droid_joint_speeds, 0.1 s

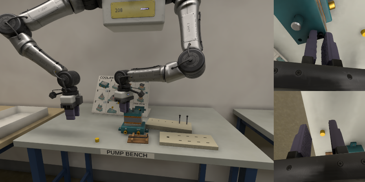R joints 46 53 -118 113 27 -53 -4, 219 -271 990, 0 0 -100, -100 -8 0, 34. L joints 26 8 -110 100 22 -84 -13, 104 -47 987, 0 0 -100, 86 -52 0, 13. Torso joints 708. Base. Camera 817 111 1240, -97 -13 -21, -13 99 -1

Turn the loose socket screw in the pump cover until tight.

[0.00, -0.01, 0.00, 0.00, 0.01, 0.00, 0.00, 0.64, 0.22, 0.04, -0.21, 0.05, 0.13, 0.14, -0.52, 0.87, 0.000, 0.000, 0.000, 0.00]
